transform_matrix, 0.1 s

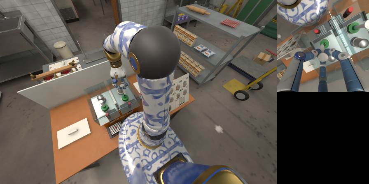R 367 24 381, -23 2 -97, 84 50 -19, 9, tips 0 -14 146, 11 6 146, -10 6 146. Base. Camera 1 117 878, 47 -27 -84, -49 -87 0
matrix: -0.486 0.843 -0.231 0.367 0.864 0.504 0.023 0.024 0.136 -0.188 -0.973 0.381; gripper: 0.009; thumb: 0.000 -0.014 0.146; index: 0.011 0.006 0.146; middle: -0.010 0.006 0.146
base: 0.000 0.000 0.000

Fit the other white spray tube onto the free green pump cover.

matrix: -0.479 0.849 -0.222 0.367 0.866 0.499 0.040 0.024 0.145 -0.173 -0.974 0.373; gripper: 0.000; thumb: 0.000 -0.006 0.143; index: 0.002 0.000 0.141; middle: 0.000 0.000 0.141
